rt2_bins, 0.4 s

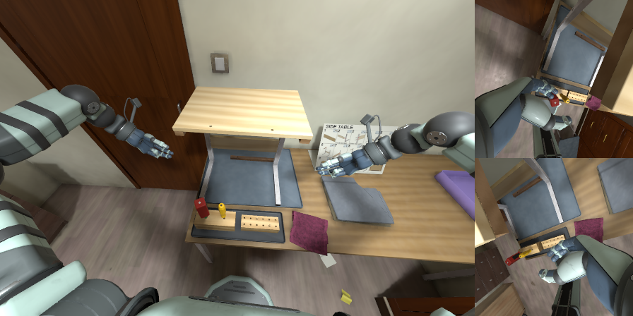R 460 -222 442, -20 94 -26, 29 -20 -94, 27, tips 13 19 105, 20 59 106, 5 58 106, -9 34 55. L 492 285 435, -18 -94 -29, -30 -23 93, 50, tips 13 -10 105, 20 -72 106, 5 -73 105, -8 -34 55. Base. Head 6 48. Camera 134 8 822, 67 6 -74, 10 -100 0

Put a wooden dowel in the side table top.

0 114 142 81 92 79 190 197 128 127 128 128 124 128 128 125 127 128 128 128 109 104 110 162 83 71 185 128 124 128 128 139 128 128 139 128 128 128 128 128 128 128 128 128
